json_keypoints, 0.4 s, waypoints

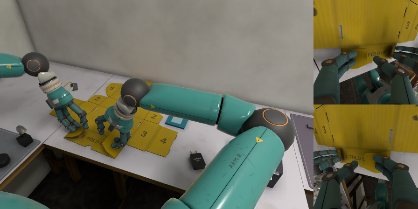R 462 -24 44, 11 45 -88, -21 -86 -47, 37, tips 0 -27 145, 12 25 147, -12 30 147. L 490 92 43, -10 -45 -89, -20 -87 46, 38, tips 0 26 146, 12 -28 147, -12 -30 147. Base. Camera 45 -250 537, 77 13 -62, 18 -98 2
{"right": {"points": [448.8, -78.4, 150.2, 468.0, 0.6, 57.4, 456.3, -48.5, 30.7], "thumb": [0.0, -26.6, 145.3], "index": [11.5, 25.4, 146.6], "middle": [-11.5, 29.9, 146.9]}, "left": {"points": [502.6, 145.8, 149.1, 484.5, 66.8, 55.9, 496.0, 117.2, 29.1], "thumb": [0.0, 26.3, 145.8], "index": [11.5, -27.5, 146.6], "middle": [-11.5, -30.4, 146.5]}, "base": [0.0, 0.0, 0.000]}

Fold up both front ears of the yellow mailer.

{"right": {"points": [445.4, -83.2, 179.8, 463.8, -16.9, 77.4, 451.2, -69.2, 57.4], "thumb": [0.0, -27.3, 145.2], "index": [11.5, 26.3, 146.5], "middle": [-11.5, 26.9, 146.8]}, "left": {"points": [501.6, 152.4, 178.9, 488.9, 85.1, 76.3, 500.9, 137.3, 56.4], "thumb": [0.0, 27.1, 145.8], "index": [11.5, -26.0, 146.6], "middle": [-11.5, -27.2, 146.7]}, "base": [0.0, -0.1, 0.000]}
